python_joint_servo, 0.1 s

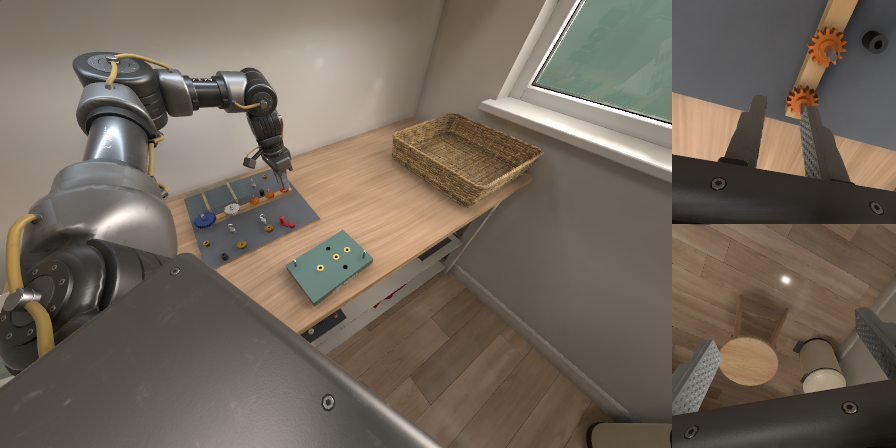R joints 140 49 -123 129 -77 29 -123, 402 -339 1071, 0 0 -100, 96 29 0, 110. L joints 112 61 -123 90 -73 8 100, 517 522 917, 8 1 -100, 30 95 3, 29. Torso joints 699. Base. Head 33 49. Camera 115 43 1392, 55 36 -75, 55 -83 0
right.servo_j([2.450, 0.862, -2.142, 2.248, -1.341, 0.509, -2.149])
right.gripper.move(0.110)
left.servo_j([1.959, 1.059, -2.144, 1.565, -1.272, 0.146, 1.745])
left.gripper.move(0.029)
torso.move(0.699)
base.move(0.000, 0.000, 0.000)
head.move(0.583, 0.853)

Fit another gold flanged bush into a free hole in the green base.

right.servo_j([2.450, 0.862, -2.142, 2.246, -1.342, 0.510, -2.152])
left.servo_j([1.940, 1.049, -2.174, 1.317, -1.250, 0.200, 1.740])
